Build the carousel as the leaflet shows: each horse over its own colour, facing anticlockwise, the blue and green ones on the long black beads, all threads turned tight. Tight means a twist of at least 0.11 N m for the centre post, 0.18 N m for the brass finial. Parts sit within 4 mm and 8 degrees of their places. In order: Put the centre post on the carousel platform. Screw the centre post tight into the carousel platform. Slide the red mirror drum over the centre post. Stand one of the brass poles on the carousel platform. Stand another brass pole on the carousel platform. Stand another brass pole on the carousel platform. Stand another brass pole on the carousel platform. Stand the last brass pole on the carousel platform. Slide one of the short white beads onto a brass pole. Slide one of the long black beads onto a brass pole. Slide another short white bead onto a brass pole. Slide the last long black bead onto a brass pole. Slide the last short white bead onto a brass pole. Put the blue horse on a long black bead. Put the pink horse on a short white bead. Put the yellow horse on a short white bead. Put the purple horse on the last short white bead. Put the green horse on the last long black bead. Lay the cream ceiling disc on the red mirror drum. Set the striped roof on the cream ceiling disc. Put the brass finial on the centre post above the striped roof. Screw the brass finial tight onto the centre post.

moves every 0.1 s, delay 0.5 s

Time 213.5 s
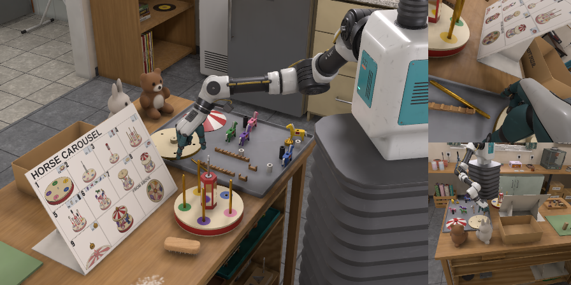C533 R480756639500600500420500440064t515493625i515602625m506543575r490540566l479539559e574689639

R503504495t500511502i500490502
R505508492500499500500t500516501i499482497
R505507492t500516497i500484495
Rt500512492i500486486
Rt500512485i501488486
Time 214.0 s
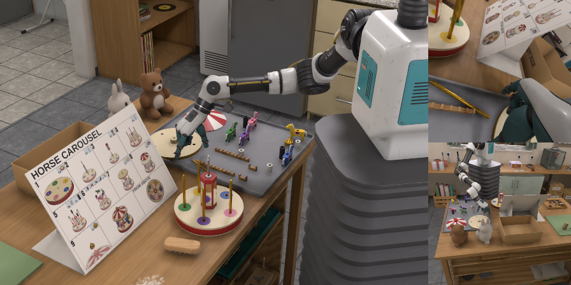C533 R480756639500600500420500440072t515488623i516605624m506543575r490540566l479539559e574689639

Rt501510486i501489490
Rt501511490i501490496
Rt501511496i501490499
Rt501510499i501494500
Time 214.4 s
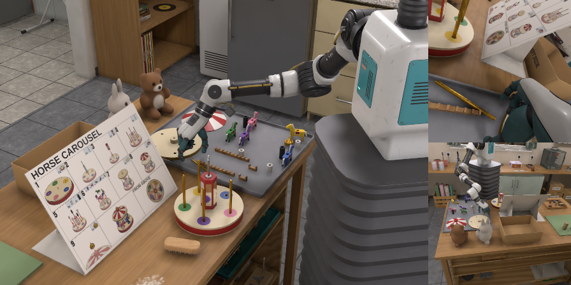C533 R481759637500600500420500440045t515505623i515586620m506543575r490540566l479539559e575690637

Rt501509500i501495500
Ri501496500
Rt499497499i500497499
Rt499497498i500495498m500500497r500501498l500500498
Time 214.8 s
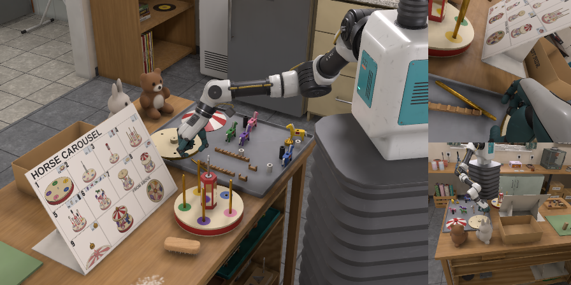C533 R481759637500600500420500440024t516518607i517572608m506543575r490540566l479539559e575690637

Rt500501500i500499500m500501500r500500501l500500501
Rt501503500m500500501l500500501
Rt501504501
R501501499t500500499i500499499m500499500r499500500
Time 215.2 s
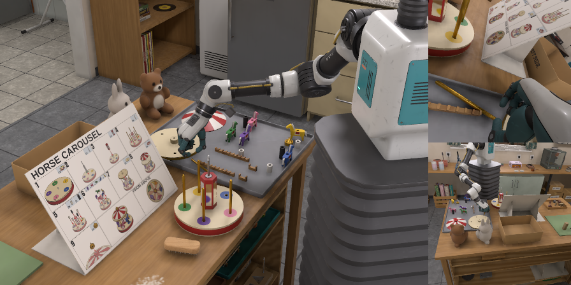C533 R481759637500600500420500440010t517529607i518565608m506543574r490540566l479539559e575690637

R501509499i500499500m500501500
R501515499t500501500i500501500m500501500
R500515499i500501500
R500512498
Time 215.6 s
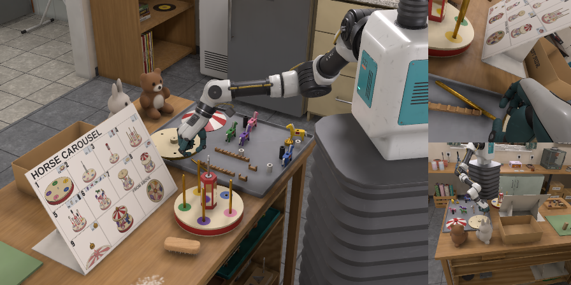C533 R481759637500600500420500440010t517528606i518563608m506543574r491540566l479539560e575690637

R501509499
R501505499
hold
hold
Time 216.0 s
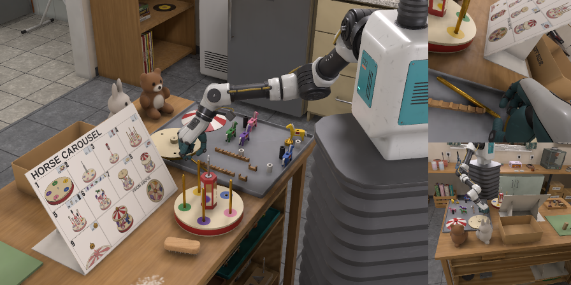C533 R482763637500600500420500440010t517529606i518564608m506544574r490540566l478539560e574692635

Rt500503500i500497501
Rt500505500i500496501
Ri500495500
Ri500495500
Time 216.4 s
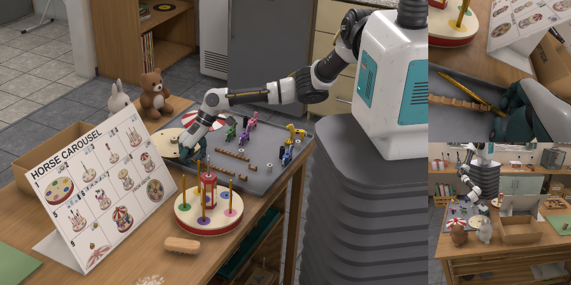C533 R482767637500600500420500440009t517530606i518564607m506544574r490540566l478539560e573693633

Ri500495500
Rt500501500i500495500
Rt500497500i500495500
Rt500498500i500499500
Rt500501499i500498499m500500499r500500499l501500499
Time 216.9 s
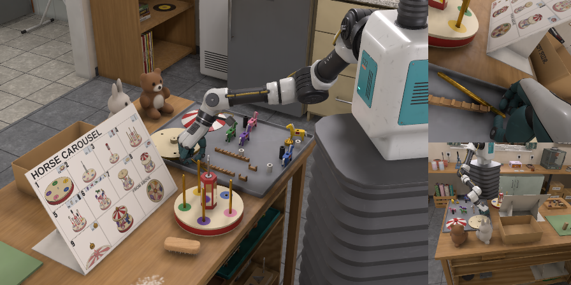C533 R482766637500600500420500440002t517534606i518560608m506544574r490540566l478539560e572693633

Rt501503498i501497498m500500497r500500497l501500497
Rt501504498
Rm500500497r500500497l501500497
Rt500502500i500497499m500500497r500500497l501500497
R501491499m500500497
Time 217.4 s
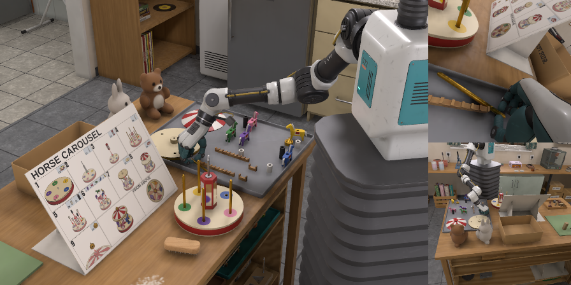C533 R481766637500600500420500440001t517534606i519556608m506544574r490540566l479539560e572693633

R501481499m500500497r500501497l500501498
R501478498496504498500i501496498m500500497
R502482495491508495500t500502499m500500497l500501499
R503488493487511493500t500503499i501496498r500501499l500501499
R503490492486513492500
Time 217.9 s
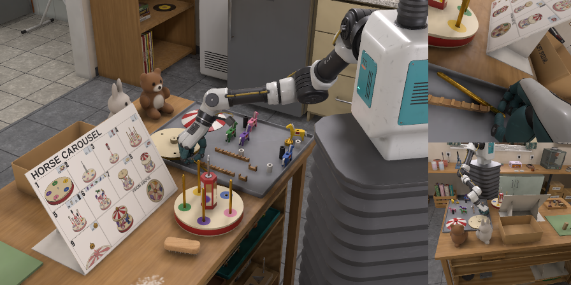C533 R481767637500600500420500440000t518537605i519555607m506544570r490540562l479539556e572693633

R503492492486513491500r500501499
R503492491486513491500
R503492491486513491500
R504493492486513491500
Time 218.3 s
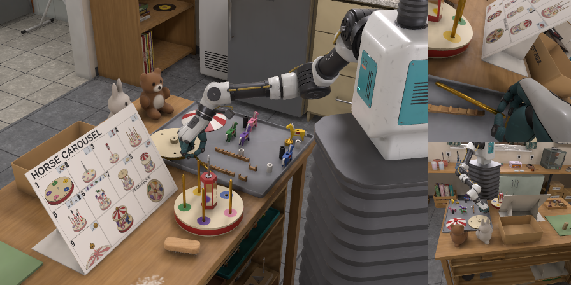C533 R482760636503600494417499444000t518536606i519555608m506544566r490540559l479540554e574691636

R505493492486513491500
R505493492486513491500
R504493491486513490500
R504493491486513490500
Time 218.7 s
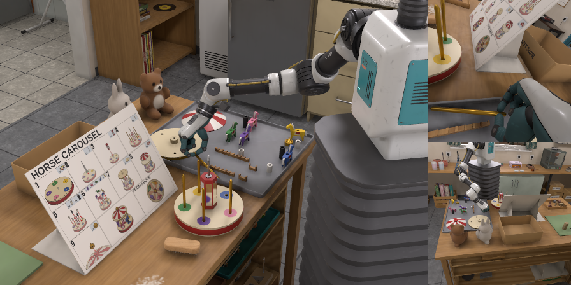C533 R483757632512596474409500459000t517536606i519555608m506544565r490541559l478541553e574689638

R504493492486512490500
R505493492486512490500t501502499i500496498
R505494492486512489500m500500501r500500501l500500501
R505494492487511489500t500501500i500499500m500500502l500499501
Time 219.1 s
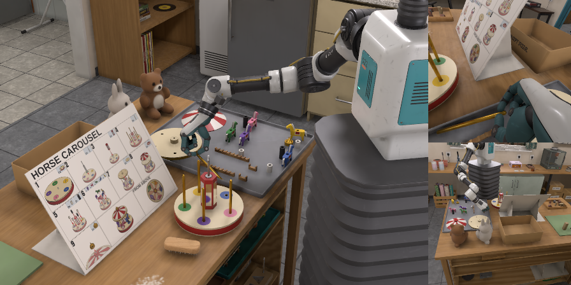C533 R485755629517587454403506475000t517536606i519555609m506544565r490542558l478541553e575688640

R504494492487510489500
R504495492488510490500t500502499i500498499m500500501
R504495492488509490500t500503499l501500500
R504495492489509489500i500498499m500500499r500500499l501501499
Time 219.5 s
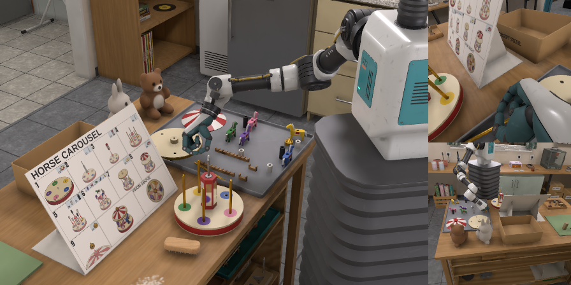C533 R487752625519574435402516490000t517538605i519552607m506544565r490542558l478541553e575687641

R504494492489509489500t500501500i500499500
R505494492489509489500r499500500
R504495494491507491500m500500501r500500501l500499501
Ri500498499
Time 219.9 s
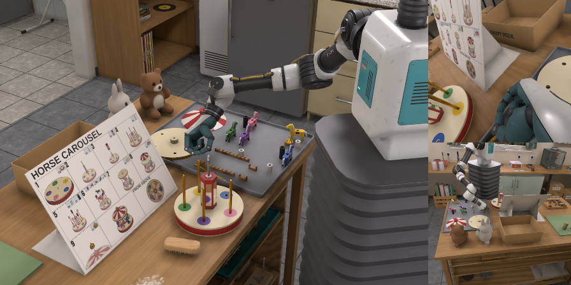C533 R488750622518558420405530500000t517539605i519551607m506544567r490541559l478540554e576686642

Rm500500502r500500501
R500499498500500500500
hold
R500498499
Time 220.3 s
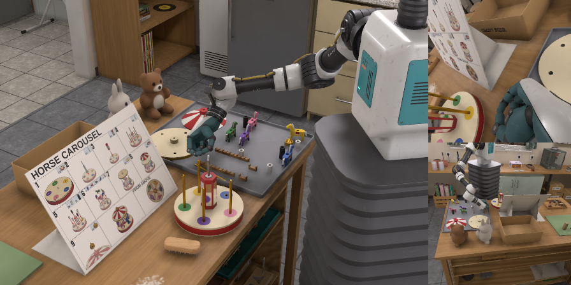C533 R490748618515542410411544506000t517539605i519551607m506544566r490541559l479541553e578686643

Rt501500500i500501500m500500501r500500501l501500501
Rt500496501i499507501m500499503r500500502l501499503
Rt500492501i498511500m500500505r500500504l500499504
Rt500492501i499510500m500500505r500501503l500499504
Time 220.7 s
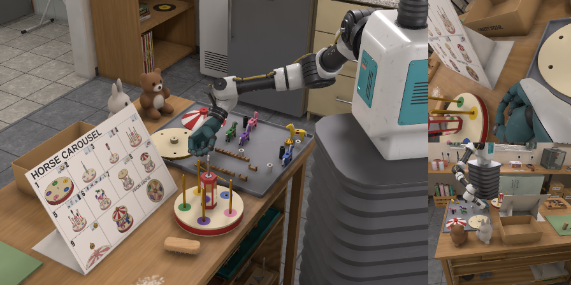C533 R490747618514538408413549507000t517539605i519551607m507544568r490541560l478540554e578686643

Rm500500502r500500502l500500502
Rm500500502r500500502l500500501
hold
Rr500499501
Rr500499501
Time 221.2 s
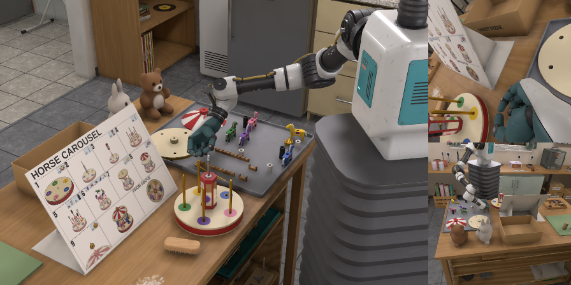C533 R490747618514538408413549507000t517536606i518557608m507543571r490541562l479539557e578686643

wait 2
Ri499501501
Rt500495507i498508509
Rt501484515i497522517
Rt500470517i497535514
Rt500468510i500529506
Rt498475502i501516500
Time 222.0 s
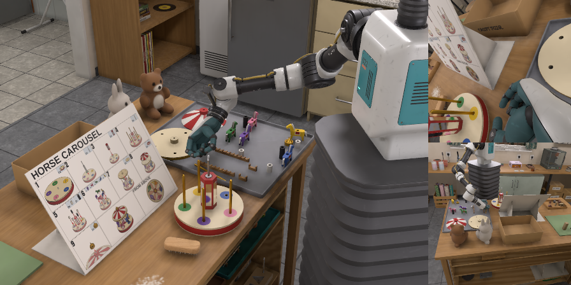C533 R490747618514538408413549507008t518530607i518563608m507543574r490540566l478539559e578686643

Rt498487499i501508499
Rt498493498
hold
hold
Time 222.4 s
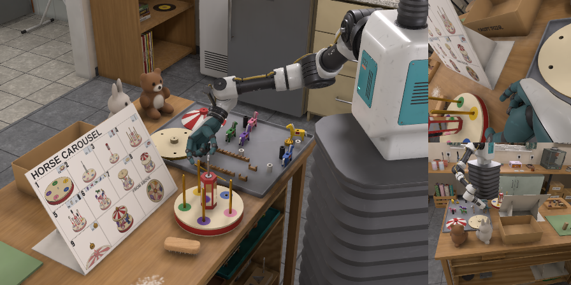C533 R490747618514538408413549507046t518508624i514593625m507543575r490540566l478539559e578686643

hold
hold
R501499499502497502500t500506502i500495502
R501499499504493505500t500509502i500490502
R501500499506489508500
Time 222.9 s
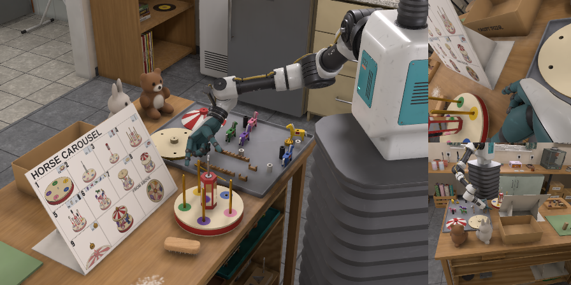C533 R490747618514538408413549507072t516487623i515606624m507543575r490540566l478539559e578686643

R501500499507487510500i500494500
R501500499508486511500i500496500
R502500499509485511500i500496500
R502500499509485511500t500495499i500496500
R502501499508485511500i500496500
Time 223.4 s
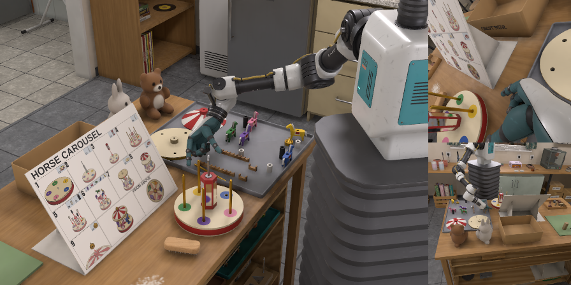C533 R491748618519543411410543502061t515494624i515596626m507543575r490540566l478539559e577686642

R502500499508485511500i500496500
R502500498508485511500i500496500
R503500498509485511500i500496500
R503500498509485511500i500496500
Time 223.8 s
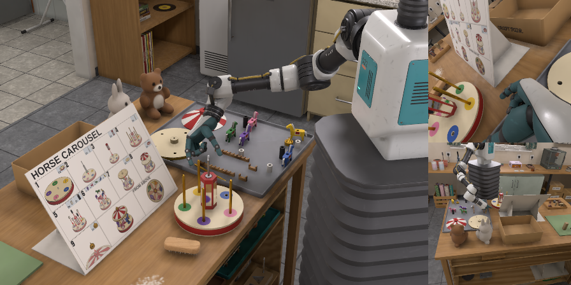C533 R491749618527554420406531489056t515497625i515592626m507543575r490540566l478539559e575687641

R503500499508486511500i500496500
R502500498508486511500i500496500
R503501498508485511500i500496500
R503501498508485511500i500495500
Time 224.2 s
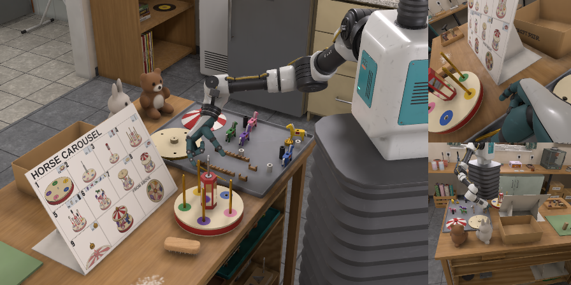C533 R492750619533567433406519472059t515492624i515587626m507543575r490540566l478539559e573687640

R503501499509485511500i500495500
R504500499509485511500i500495500
R504500499508486510500i500495500
R504501499508486510500i500495500
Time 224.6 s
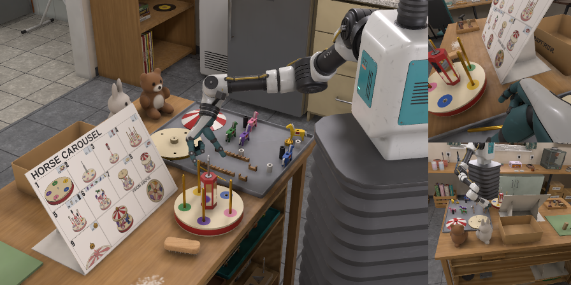C533 R493751619534580450412508453056t515492624i516581626m507543575r490540566l478539559e572688639

R503504498506489508500i500495500
R503507498504492506500i500494500
R501505499502496503500i500494500
Ri500494500
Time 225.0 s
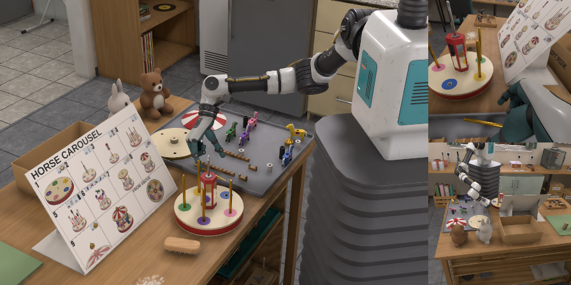C533 R494752619530589465421502439053t515492624i516576626m507543575r490540566l478539559e573689638

R500499499i500494500
Ri500494500
Ri500494500
Ri500494500
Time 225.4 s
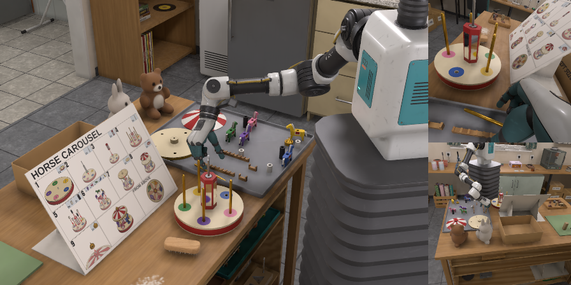C533 R495755620525594475430499428050t515492624i516569626m507543575r490540566l478539559e574690638

Rt500505501i501496499m500500499l501500500
Rt500509502i501494498m500500497r500500497l501501498
Rt500504500i500499500m499500500r500499500l501500500
Rt500502499r500500501l500500501
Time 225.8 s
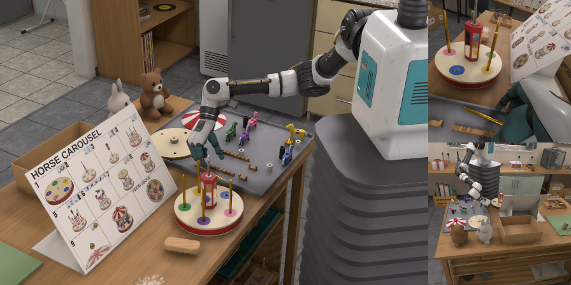C533 R495755620524594476431500428046t515492624i516562626m507543575r490540566l478539559e574690637

hold
Rt500502499
Rt500505500
Rt500506500
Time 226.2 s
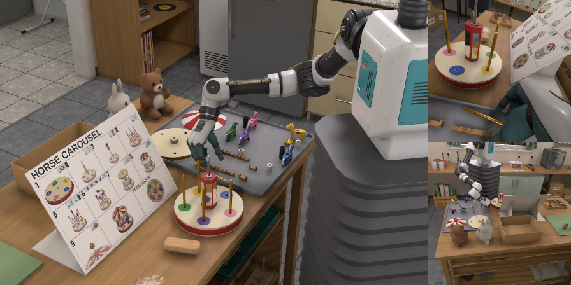C533 R495755620524594476431500428037t515497626i517555625m507543573r490540565l479539558e574690637

Rt499507500
Rt499507500
Rt500507500
Rt500507500
Rt500508500
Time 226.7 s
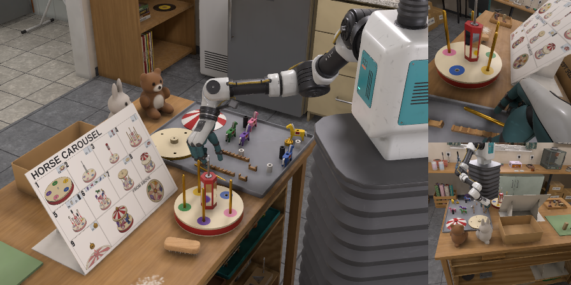C533 R495755620524594476431500428035t516500624i516557626m506543574r490540566l479539560e574690637

Rt500508500
Rt500508500
Rt500507500
Rt500506500
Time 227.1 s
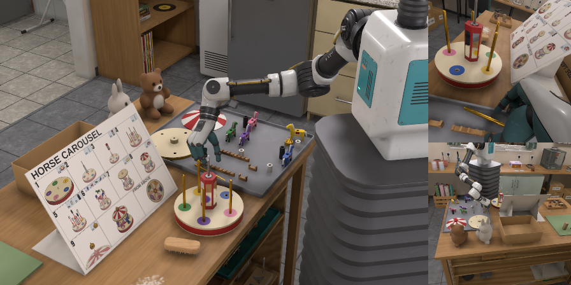C533 R495755620524594476431500428027t515509624i516557626m506543574r490540566l479539560e574690637

Rt500506500
Rt500506500
Rt500506500
Rt500506500
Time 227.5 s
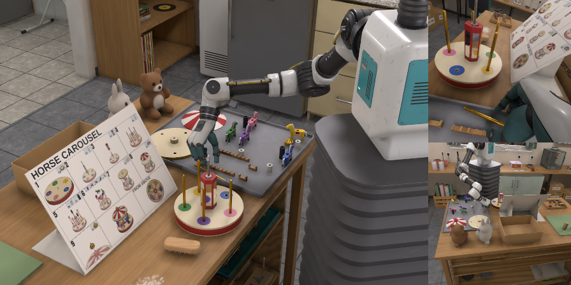C533 R495755620524594476431500428017t515518624i516557626m506543574r490540566l479539560e574690637

Rt500506500
Rt500505500
Rt500505500
Ri500499500
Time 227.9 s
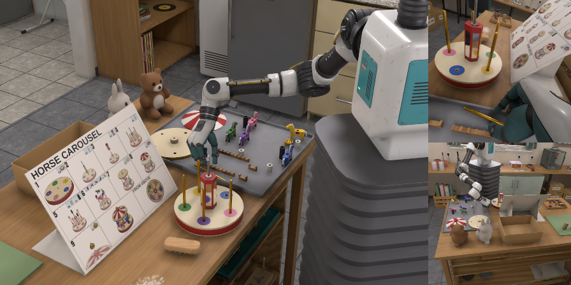C533 R495755620524594476431500428010t515525624i516557626m506543574r490540566l479539560e574690637

R500502499t500504499i501495499m501500499r500500499l500500499
R500508499t500502500i500499500m501500500l501500500
R501512499i500501500
R501513499
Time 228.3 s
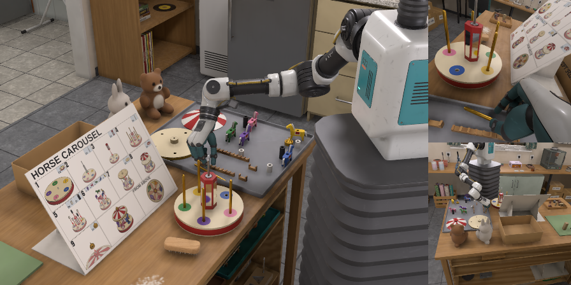C533 R495755620524594476431500428003t515532624i516557626m506543574r490540566l479539560e574690637

R502511498
R505508496
R509503495
R513501493
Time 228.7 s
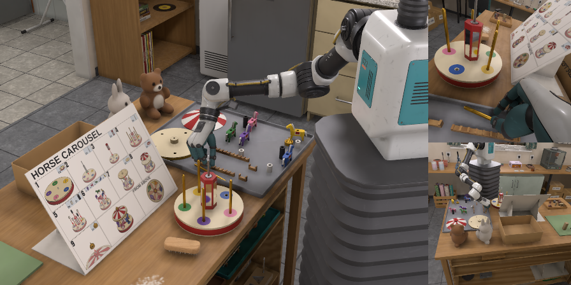C533 R495757620525594476431500428000t516537624i517554625m506543574r490540566l479539559e573691636

R515501492
R515501491t500499500
R515501491
R516501491t500498501
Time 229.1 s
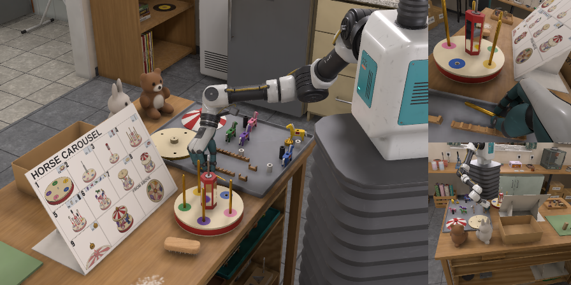C533 R496762619524594476431500428000t515537624i516556625m507543574r490540566l479539560e573693634

R516501491
R516501491
R516501491t500497501
R516501491
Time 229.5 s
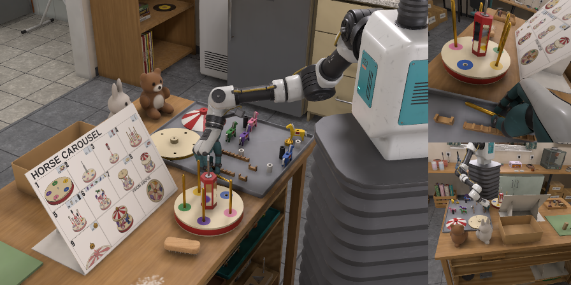C533 R500762617524594476431500428000t515538624i516557626m507543574r490540566l479539560e578693636

R515501491i500499500
R514501491t501496501
R513501492i500498499
R512500494
